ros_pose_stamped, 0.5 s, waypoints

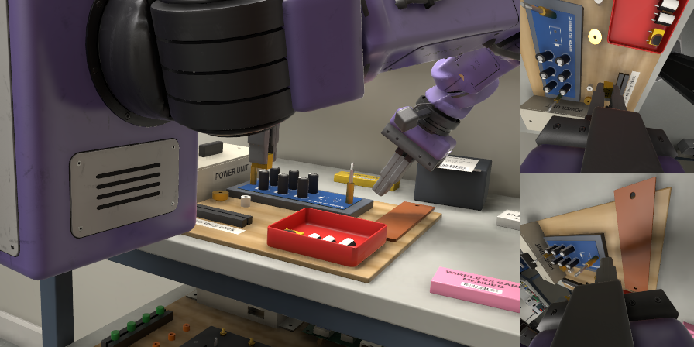R 598 -125 61, -5 50 -86, 10 -86 -50, 0. L 455 9 110, 1 1 -100, -99 -11 -1, 15. Base. Camera -258 -519 288, 78 58 -23, 61 -79 5
right_pose: {position: {x: 0.5985, y: -0.1252, z: 0.0605}, orientation: {x: -0.964, y: -0.054, z: 0.013, w: 0.260}}
right_gripper: {position: 0.0000}
left_pose: {position: {x: 0.4550, y: 0.0090, z: 0.1095}, orientation: {x: -0.745, y: 0.667, z: -0.001, w: 0.005}}
left_gripper: {position: 0.0148}
base: {forward: 0.0000, left: 0.0000, turn_left: 0.000}

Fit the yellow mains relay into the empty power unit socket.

right_pose: {position: {x: 0.5749, y: -0.1606, z: 0.0678}, orientation: {x: -0.998, y: -0.055, z: -0.001, w: 0.002}}
left_pose: {position: {x: 0.5854, y: -0.0413, z: 0.1043}, orientation: {x: -0.745, y: 0.667, z: -0.001, w: 0.005}}
left_gripper: {position: 0.0000}
base: {forward: 0.0003, left: 0.0000, turn_left: 0.000}
